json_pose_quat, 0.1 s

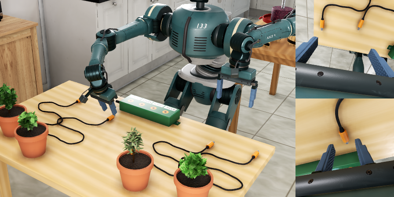R 532 -134 812, -38 2 -93, -7 -100 1, 44. L 445 372 975, 0 0 -100, 0 -100 0, 110. Base. Camera 1691 837 1613, -74 -50 -44, -56 83 1
{"right": {"position": [0.532, -0.134, 0.812], "rotation": [0.002, -0.981, 0.033, 0.193], "gripper": 0.044}, "left": {"position": [0.445, 0.372, 0.975], "rotation": [0.000, -1.000, 0.000, 0.000], "gripper": 0.110}, "base": [0.000, 0.000, 0.000]}

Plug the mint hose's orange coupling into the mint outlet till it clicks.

{"right": {"position": [0.532, -0.134, 0.811], "rotation": [0.000, -0.978, 0.037, 0.204]}}
